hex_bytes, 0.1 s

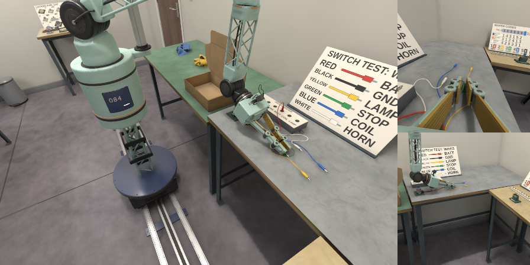R 298 586 547, 52 41 -75, -83 0 -56, 14. Base. Camera 613, -4 67 75, 100 6 0

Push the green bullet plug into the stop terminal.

7E37F97F27B5802809EBB800800800
